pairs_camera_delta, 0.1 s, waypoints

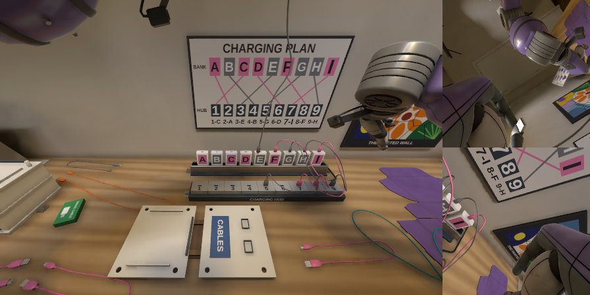R 379 -19 382, 61 71 36, 27 -61 75, 14, tips 15 26 124, 15 67 125, 6 43 74, -10 40 66. L 96 -257 236, 62 -38 69, -79 -34 52, 4, tips 17 -33 107, 18 -59 108, 6 -45 63, -10 -43 57. Base. Head 0 33. Camera 442, 0 -84 -54

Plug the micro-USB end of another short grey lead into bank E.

R: position x=-73 y=+7 z=-5 rotation rx=+0.0 ry=-0.6 rz=+0.0 grip=+1 thumb thumb_x=-1 thumb_y=-1 thumb_z=+0 index index_x=+0 index_y=+0 index_z=+0 middle middle_x=+0 middle_y=+0 middle_z=+0 ring ring_x=+0 ring_y=+0 ring_z=+0 | L: position x=-1 y=+0 z=+0 rotation rx=-0.3 ry=+0.1 rz=-0.1 grip=-4 thumb thumb_x=+0 thumb_y=-6 thumb_z=-3 index index_x=+1 index_y=+5 index_z=-2 middle middle_x=+0 middle_y=+0 middle_z=+0 ring ring_x=+0 ring_y=+0 ring_z=+0 | base forward=+0 left=+0 turn_left=+0.0 | head pan=-0.2 tilt=+0.1
